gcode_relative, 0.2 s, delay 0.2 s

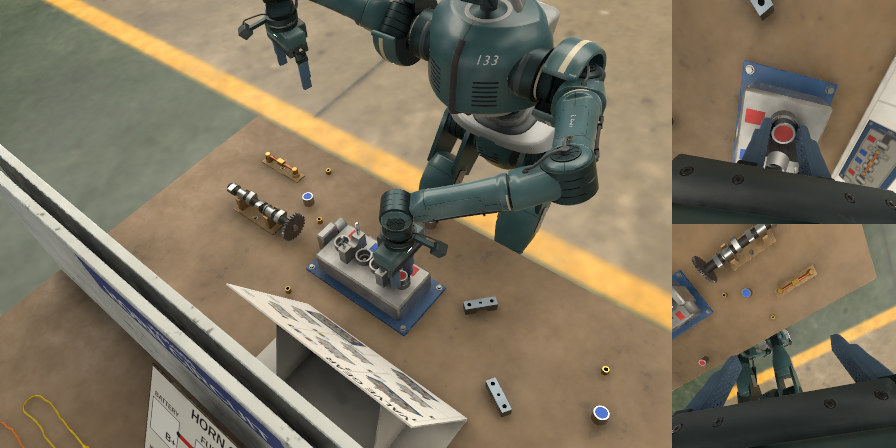R 329 -319 314, 0 0 -100, -29 -96 0, 110. L 516 126 88, 1 -1 -100, 100 2 1, 31. Base. Camera 1056 628 1141, -41 -51 -76, -66 73 -14

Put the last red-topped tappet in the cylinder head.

T2 G91 G1 X-0.4 Y0.3 Z6.5 A0.0 B0.0 C0.0 S36.5
